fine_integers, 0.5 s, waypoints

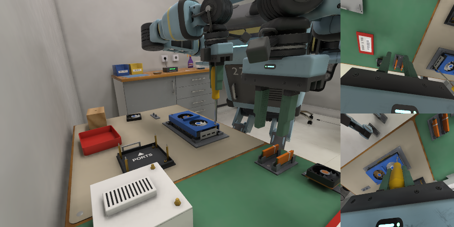R 420 -20 179, -1 1 -100, 60 80 0, 27. L 578 176 142, 0 -1 -100, -35 -94 1, 33. Base. Camera 912 239 274, -69 -65 -32, -67 74 -6
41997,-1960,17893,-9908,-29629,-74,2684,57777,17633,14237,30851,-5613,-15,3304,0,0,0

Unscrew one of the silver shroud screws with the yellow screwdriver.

42036,-1866,18229,-24443,-19532,-180,0,57816,17638,14589,30846,-5603,48,3304,-4,5,0
